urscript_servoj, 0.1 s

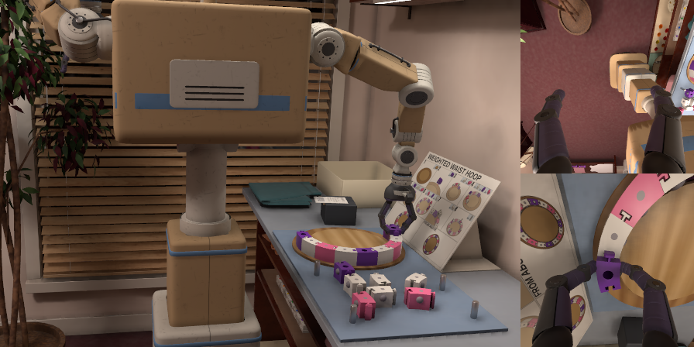R joints 11 74 -55 68 -43 1 -4, 192 -610 832, 2 1 -100, 14 99 2, 28, tips 0 -21 145, 0 23 146. L joints 147 40 -112 121 -84 44 -105, 297 279 1289, 0 0 -100, 0 -100 0, 126, tips 0 75 146, 0 -74 147. Torso joints 664. Base. Camera -1326 162 1390, 95 -21 -23, -21 -98 4
servoj([0.1893, 1.2965, -0.9589, 1.1925, -0.7511, 0.0171, -0.0776]) # right
rq_move(199) # right
set_thumb([0.000, -0.021, 0.145]) # right
set_index([0.000, 0.023, 0.146]) # right
servoj([2.5592, 0.7048, -1.9591, 2.1135, -1.4592, 0.7690, -1.8369]) # left
rq_move(0) # left
set_thumb([0.000, 0.075, 0.146]) # left
set_index([0.000, -0.074, 0.147]) # left
set_torso([0.664])
set_base([0.000, 0.000, 0.0000])

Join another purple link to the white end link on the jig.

servoj([0.1949, 1.2778, -0.9629, 1.1642, -0.7482, 0.0184, -0.0925]) # right
rq_move(228) # right
set_thumb([0.000, 0.008, 0.131]) # right
set_index([0.000, -0.020, 0.121]) # right
set_base([0.000, 0.000, -0.0001])
